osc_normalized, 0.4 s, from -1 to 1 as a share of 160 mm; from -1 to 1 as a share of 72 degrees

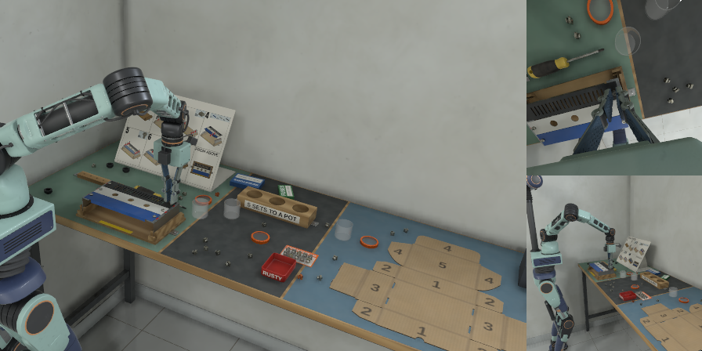R 468 -214 98, -1 0 -100, -3 -100 0, 9. Base. Camera -824 -1027 962, 83 33 -45, 41 -91 9

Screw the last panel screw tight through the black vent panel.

[0.002, 0.002, -0.020, 0.000, 0.000, 0.000, 1.00, 0.000, 0.000, 0.000]
